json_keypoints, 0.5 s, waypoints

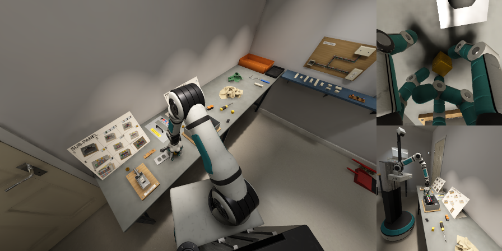R 490 153 28, 0 0 -100, 80 -61 0, 55, tips 0 -61 147, 33 -10 147, -12 -17 93, -15 20 147, -23 -8 147. Base. Camera 17 170 921, 62 -15 -77, -23 -97 0
{"arm": {"points": [490.5, 153.4, 148.1, 460.3, 176.0, 28.2, 519.8, 130.5, 28.1], "thumb": [0.0, -61.1, 146.6], "index": [32.7, -10.5, 147.2], "middle": [-12.0, -16.6, 93.4], "ring": [-14.6, 20.0, 147.2], "little": [-23.4, -7.5, 146.7]}, "base": [0.0, 0.0, 0.000]}

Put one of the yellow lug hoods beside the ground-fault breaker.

{"arm": {"points": [490.7, 153.4, 148.3, 462.2, 174.8, 28.3, 518.5, 131.9, 28.2], "thumb": [0.0, -61.4, 146.5], "index": [26.3, -8.7, 148.2], "middle": [-12.3, -16.9, 93.8], "ring": [-11.4, 15.3, 147.3], "little": [-18.7, -6.0, 146.8]}}
